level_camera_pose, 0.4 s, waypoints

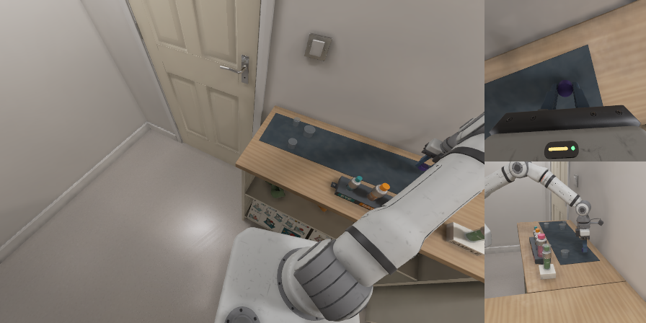R 741 663 429, 5 100 6, 74 0 -68, 29. Base. Camera 1569, 0 83 56, 100 0 0
R685666357505600506574500432029 B500500500

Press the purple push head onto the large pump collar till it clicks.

R660644334506600505562500422018
